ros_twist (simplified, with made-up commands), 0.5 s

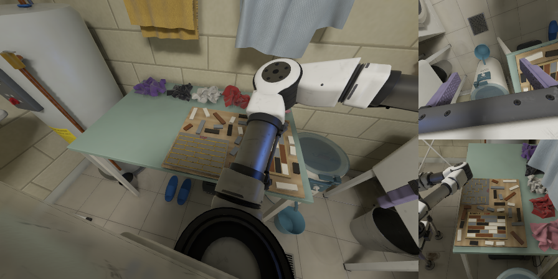R 449 -360 1013, 0 0 -100, 0 100 0, 110. Base. Camera 244 25 1321, 62 20 -76, 31 -95 0

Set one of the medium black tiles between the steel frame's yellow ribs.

twist: {linear: {x: 0.059, y: 0.077, z: -0.032}, angular: {x: 0.00, y: 0.00, z: 0.02}}
gripper: {position: 0.070}
cmd_vel: {linear: {x: 0.000, y: 0.000}, angular: {z: 0.000}}
